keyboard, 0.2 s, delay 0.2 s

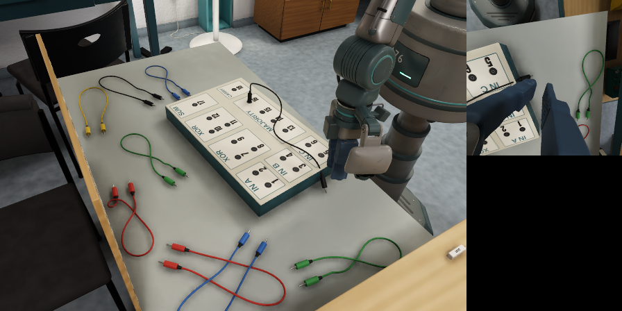R 239 543 514, 4 99 -9, 5 -10 -99, 16. Base. Camera 1402, 2 70 72, 100 -3 0

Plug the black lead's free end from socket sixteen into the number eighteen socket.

> a1 f7 w3 e13 l2
